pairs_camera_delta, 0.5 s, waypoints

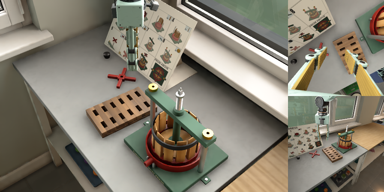R -39 -134 1159, 1 72 69, -3 69 -72, 64. Base. Camera 906, -1 -71 -71

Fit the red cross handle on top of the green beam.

position x=-50 y=+21 z=+144 rotation rx=+1.1 ry=-23.3 rz=-23.1 | base forward=+0 left=+0 turn_left=+0.0
